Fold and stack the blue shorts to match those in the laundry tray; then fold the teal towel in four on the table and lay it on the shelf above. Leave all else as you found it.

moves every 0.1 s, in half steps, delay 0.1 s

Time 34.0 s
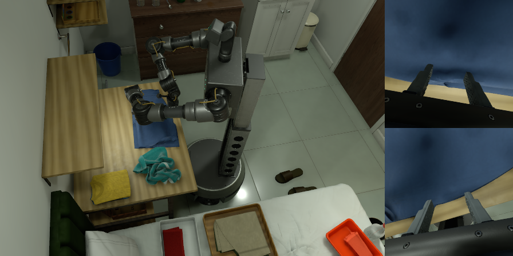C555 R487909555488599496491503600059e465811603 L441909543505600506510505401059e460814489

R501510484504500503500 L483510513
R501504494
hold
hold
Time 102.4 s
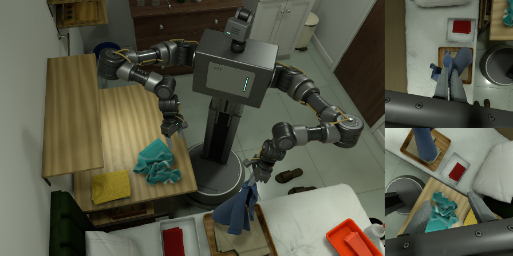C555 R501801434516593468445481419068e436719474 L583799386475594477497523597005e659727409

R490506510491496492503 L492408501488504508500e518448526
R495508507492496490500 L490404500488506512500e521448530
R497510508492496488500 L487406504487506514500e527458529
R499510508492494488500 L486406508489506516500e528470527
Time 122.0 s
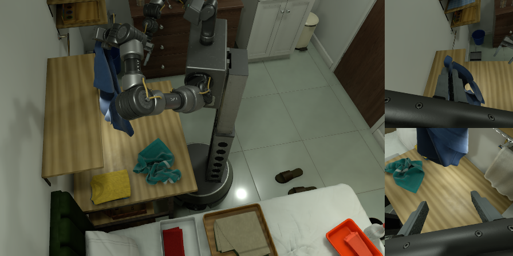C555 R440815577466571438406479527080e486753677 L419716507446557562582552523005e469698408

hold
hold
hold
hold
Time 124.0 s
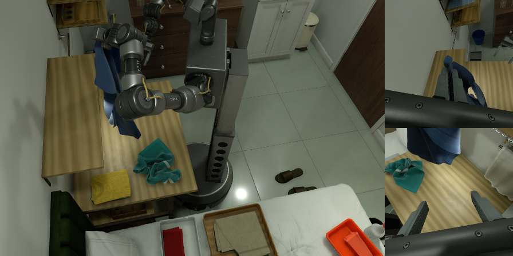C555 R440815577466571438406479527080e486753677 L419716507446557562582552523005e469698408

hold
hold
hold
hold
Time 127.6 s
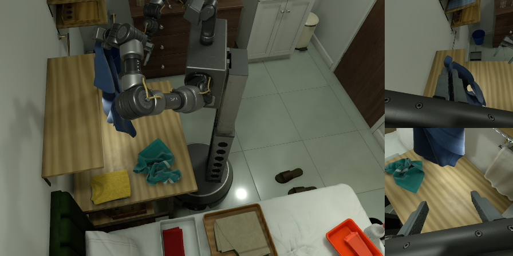C555 R440815577466571438406479527080e486753677 L419716507446557562582552523005e469698408

hold
hold
hold
hold
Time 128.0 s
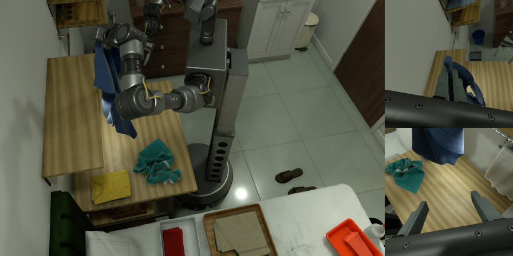C555 R440815577466571438406479527080e486753677 L419716507446557562582552523005e469698408

hold
hold
hold
hold
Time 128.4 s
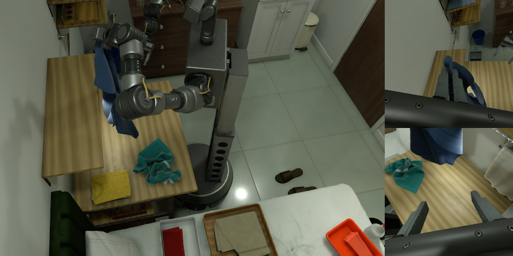C555 R440815577466571438406479527080e486753677 L419716507446557562582552523005e469698408

hold
hold
hold
hold
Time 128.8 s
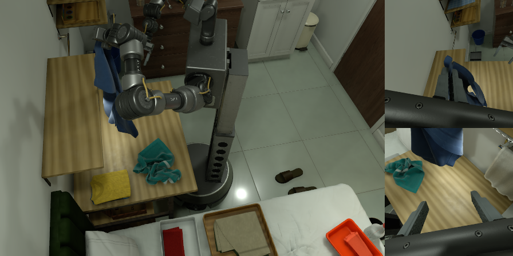C555 R440815577466571438406479527080e486753677 L419716507446557562582552523005e469698408

hold
hold
hold
hold
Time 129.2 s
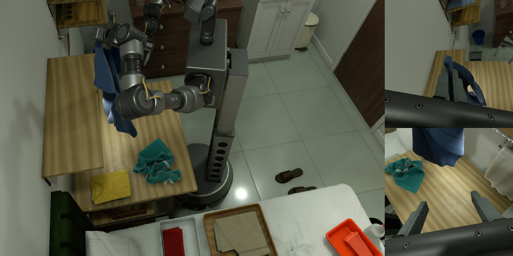C555 R440815577466571438406479527080e486753677 L419716507446557562582552523005e469698408

hold
hold
hold
hold
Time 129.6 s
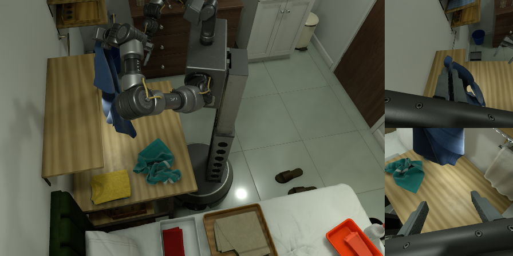C555 R440815577466571438406479527080e486753677 L419716507446557562582552523005e469698408

hold
hold
hold
hold
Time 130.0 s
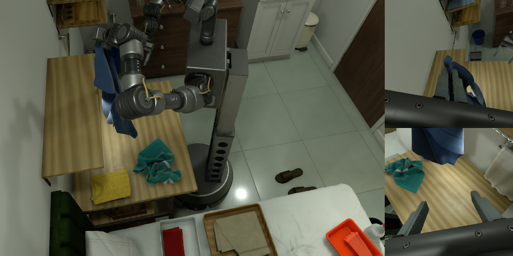C555 R440815577466571438406479527080e486753677 L419716507446557562582552523005e469698408

hold
hold
hold
hold
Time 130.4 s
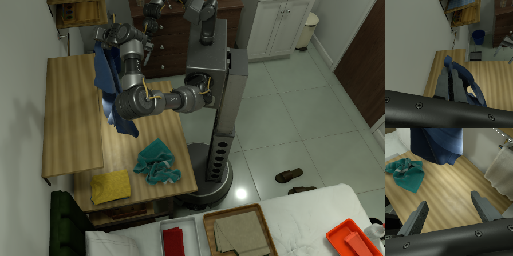C555 R440815577466571438406479527080e486753677 L419716507446557562582552523005e469698408

hold
hold
hold
hold
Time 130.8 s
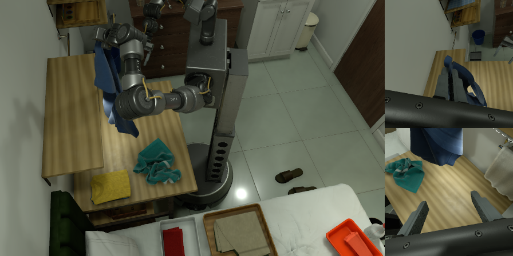C555 R440815577466571438406479527080e486753677 L419716507446557562582552523005e469698408

hold
hold
hold
hold
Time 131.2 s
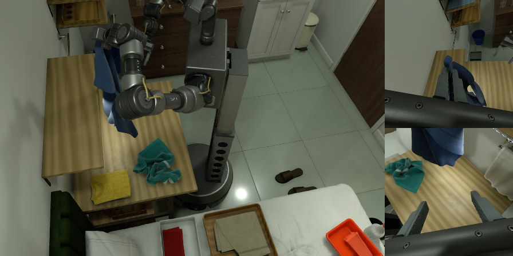C555 R440815577466571438406479527080e486753677 L419716507446557562582552523005e469698408

hold
hold
hold
hold
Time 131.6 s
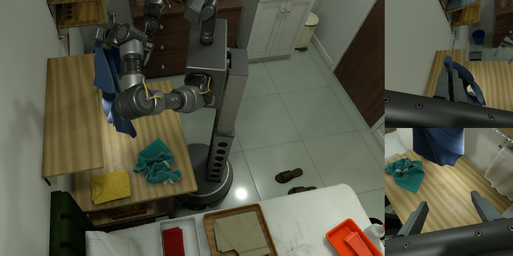C555 R440815577466571438406479527080e486753677 L419716507446557562582552523005e469698408

hold
hold
hold
hold
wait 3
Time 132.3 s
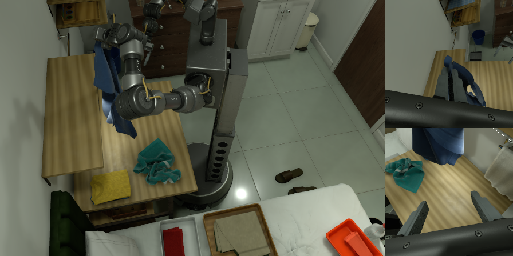C555 R440815577466571438406479527080e486753677 L419716507446557562582552523005e469698408

hold
hold
hold
hold
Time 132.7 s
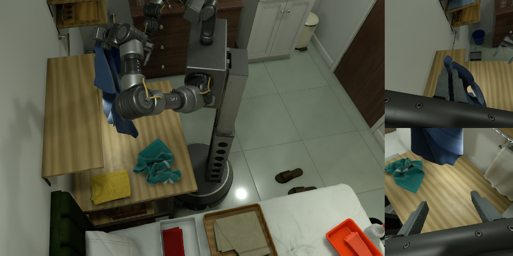C555 R440815577466571438406479527080e486753677 L419716507446557562582552523005e469698408

hold
hold
hold
hold
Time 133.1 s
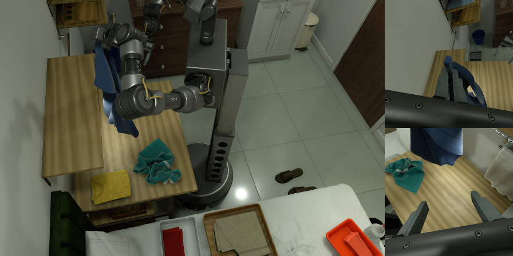C555 R440815577466571438406479527080e486753677 L419716507446557562582552523005e469698408

hold
hold
hold
hold
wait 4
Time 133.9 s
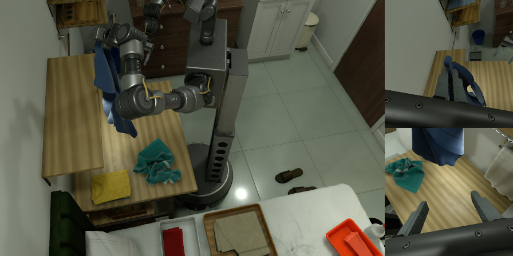C555 R440815577466571438406479527080e486753677 L419716507446557562582552523005e469698408

hold
hold
hold
hold
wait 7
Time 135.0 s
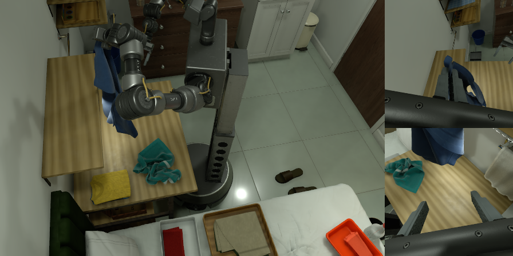C555 R440815577466571438406479527080e486753677 L419716507446557562582552523005e469698408

hold
hold
hold
hold
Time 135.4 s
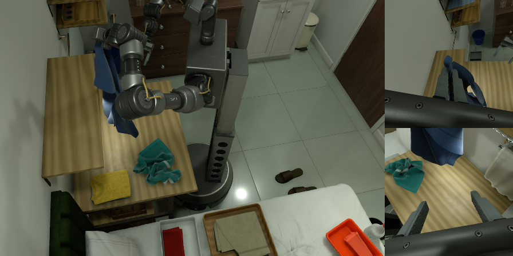C555 R440815577466571438406479527080e486753677 L419716507446557562582552523005e469698408

hold
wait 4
R502504500
R502510500e500510500 Le504504503
R500518500e500518500 L502496500e505510505
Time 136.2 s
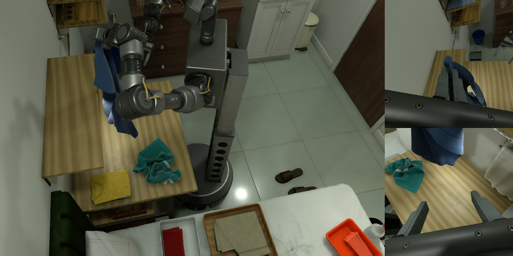C555 R440816577466571438406479527080e486754677 L419716507446557562582552523005e469698408

R500524500e500526500 Le507514507
R500528500e500530500 Le506514509
R500534500e500536500 Le508518510
R500538500e500538500 Le510520512
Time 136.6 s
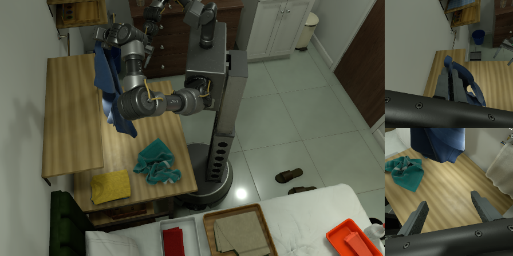C555 R440822577466571438406479527080e486760677 L419716507446557562582552523005e471702410

R502542500e500542500 Le510522514
R502542500e502542500 Le510522514
R502542500e502544500 Le510522514
R500540500e500542500 L500498500e511520516
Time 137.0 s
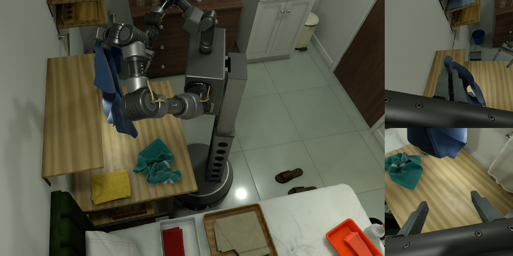C555 R440831577466571438406479527080e486769677 L419716507446557562582552523005e473706413

R500538500e500538500 Le510520514
R500534500e500534500 Le510518514
R500528500e500528500 Le508514512
R502522500e500524500 L502500500e506512509
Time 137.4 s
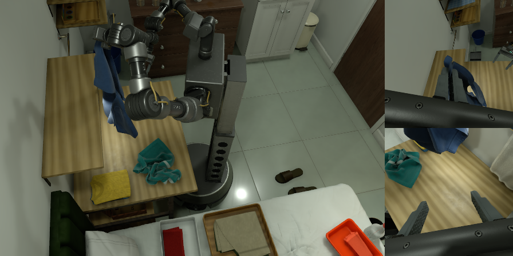C555 R440837577466571438406479527080e486775677 L419716507446557562582552523005e474709415

R502514500 Le503508505
R502508500
hold
hold
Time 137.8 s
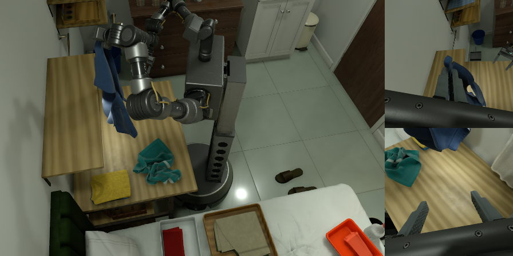C555 R440840577466571438406479527080e486778677 L419716507446557562582552523005e475711416

hold
hold
hold
hold
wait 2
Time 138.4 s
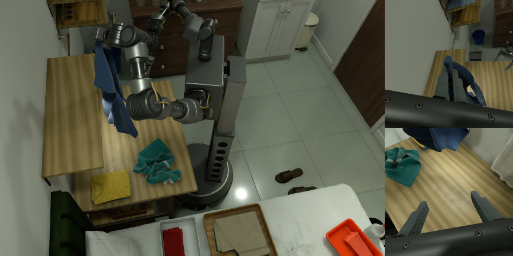C555 R440840577466571438406479527080e486779677 L419716508446557562582552523005e475711416

hold
hold
R499502482495500495500
R499504463488500490500
R498506445479500484500
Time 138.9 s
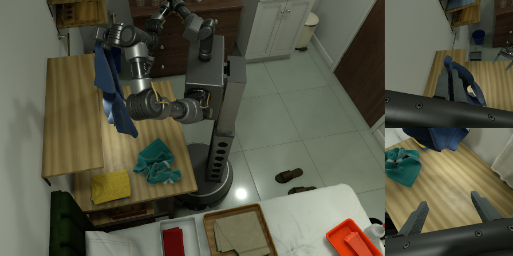C555 R440840576467570437406481527080e485779676 L419716508446557562582552523005e475711416

R498508433473498481500
R501508427471498481500
R501504427471500481500
R501502429471500481500e467538470
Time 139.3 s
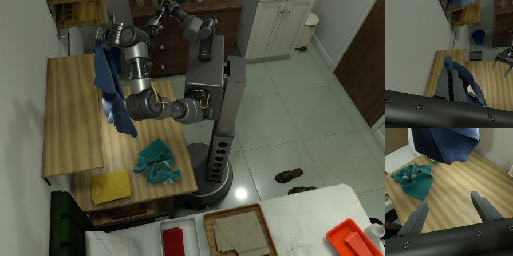C555 R440842561477560424404500528080e477787670 L419716507446557562582552523005e475711416

R503500429471500479500e469538470
R502500431471500479500e471542468
R502496433471500479500e477548469
R502496435469500480500e479550468
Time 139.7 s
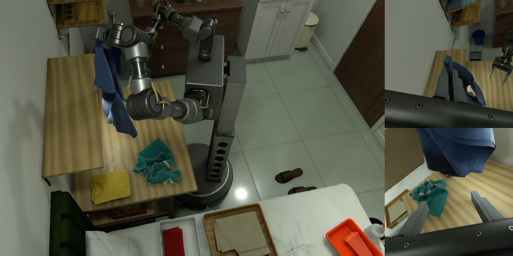C555 R440842548484549414405517527080e472793665 L419716507446557562582552523005e475711416

R503494438469502480500
R502494442471502481500
R502492443471502481500
R502492445471502481500
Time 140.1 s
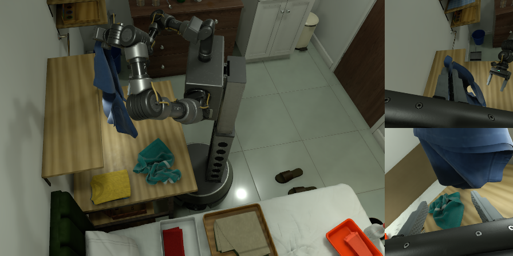C555 R440841535490531406409536522080e468804659 L419716507446557562582552523005e475711417

R501492447471502481497
R499490451469502480500
R498490453469502480500
R500490457471504481500
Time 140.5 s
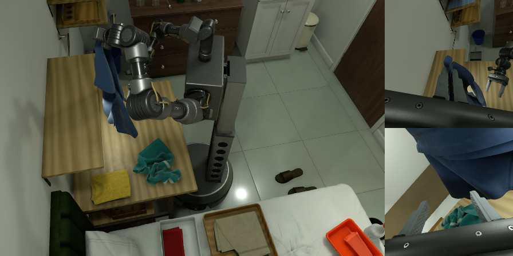C555 R440839524492512401416552513077e466815651 L419716507446557562582552523005e475711417

R499490459471504481500
R499492463471504481500
R496490465469504480500
R496492467469506480500
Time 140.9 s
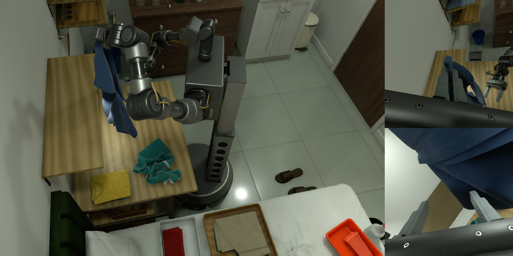C555 R439837516490492401424565503077e468827643 L419716507446557562582552523005e475711417

R495492471471506482500e518554457
R494494475471506482500e522552455
R494494479471508482500e529554454
R495498483471508481500e535556453
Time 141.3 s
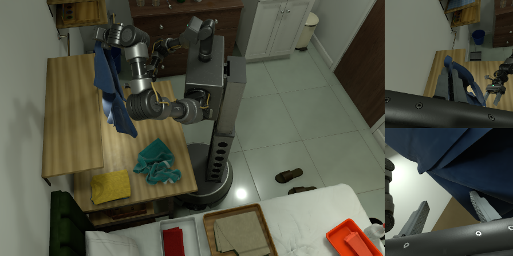C555 R438836509484473405433574490077e471839634 L419716507446557562582552523005e475711417

R497500485471508481500e537556452
R496502487469510482500e541556451
R497504491469512482500
R497508495471512482500
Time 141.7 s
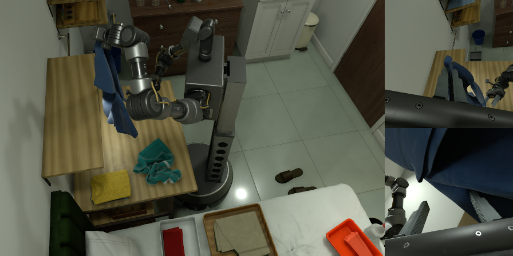C555 R436836506472454415443579476077e481853621 L419716507446557562582552523005e475711417

R497510495473512483500
R498512498473514483500
R500516500471514482497
R503522505473516483500
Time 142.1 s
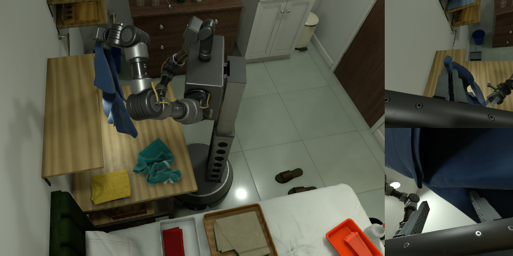C555 R436838505461444427449579466077e489860613 L419716507446557562582552523005e475711417

R505524507474516485497
R507520507480514488500
R507514507483510491500
R503508505
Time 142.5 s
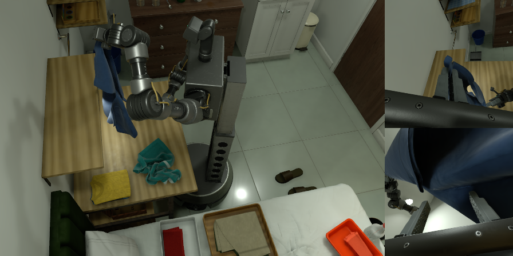C555 R437843506447436444453577457074e503868600 L419716507446557562582552523005e475711417

hold
R500500500
hold
hold
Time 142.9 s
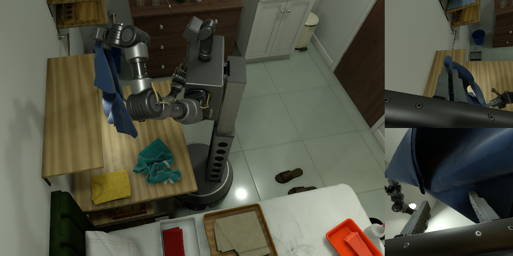C555 R437843507446436446454577455074e504868600 L419716507446557562582552523005e475711417

hold
hold
R500498500
hold
hold
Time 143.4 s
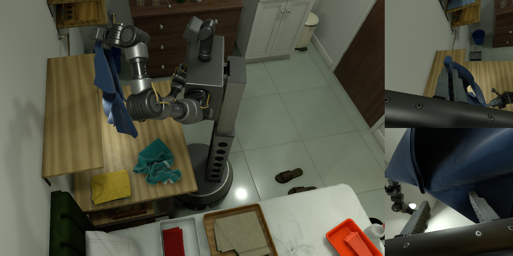C555 R437843507446436446454577455074e504868600 L419716507446557562582552523005e475711417

hold
hold
hold
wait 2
R509494506494498497500
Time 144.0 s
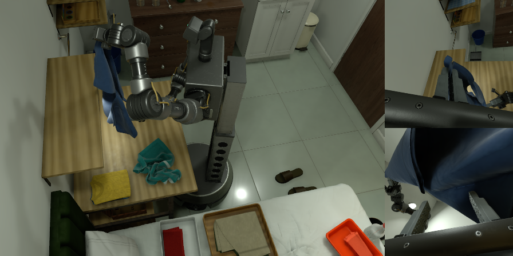C555 R437843507446436446454577455074e504868600 L419716507446557562582552523005e475711417

R518488513487496494500
R523480518479494490500
R525472521474492489497
R519464520472492487500
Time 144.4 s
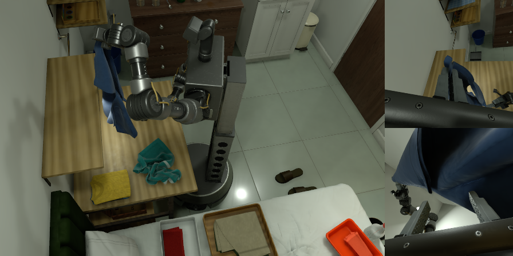C555 R440840509444433451459574446074e508869600 L419716507446557562582552523005e475711417

R511460516472492487500
R504456513472492489500
R496452511474492489500
R487446506475494489500
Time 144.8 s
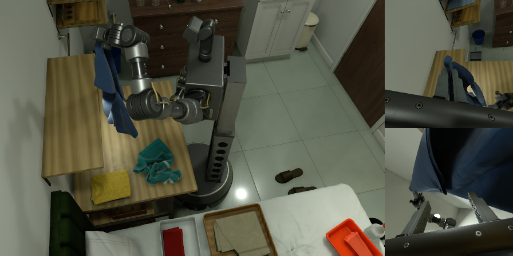C555 R442830513440429463470563428071e514871596 L419716507446557562582552523005e475711417

R480444500479494490500
R474444495485496493500
R471444491489496496500
R470446488
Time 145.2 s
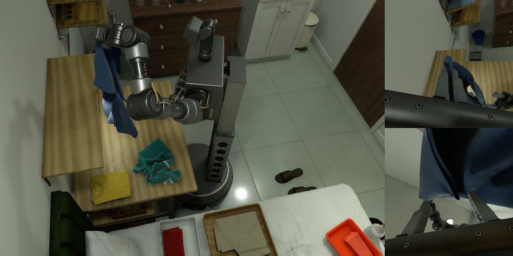C555 R438820512438428469475556421071e512870592 L419716507446557562582552523005e475711417

R470450486
R474460487e464488485
R481472491
R491486494
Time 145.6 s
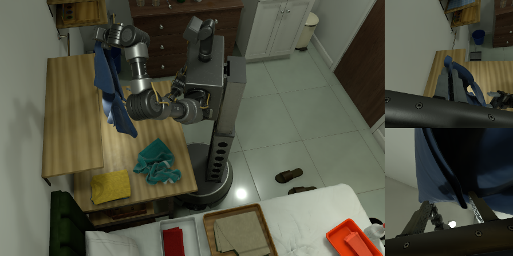C555 R432811510438428470476555420071e506868588 L419716507446557562582552523005e475711417

hold
hold
hold
hold
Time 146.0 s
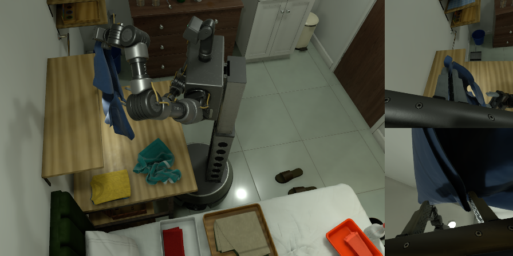C555 R431810509438428469476555420071e504868587 L419716507446557562582552523005e475711416

hold
R500502502
hold
hold
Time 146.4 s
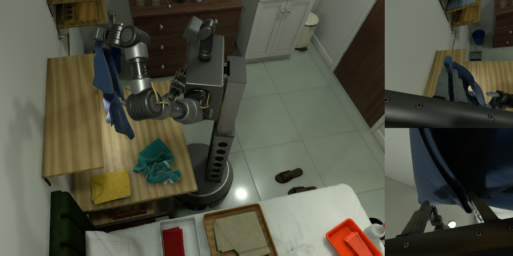C555 R431810509438428469476555420071e504868587 L419716507446557562582552523005e475711416

hold
hold
hold
hold
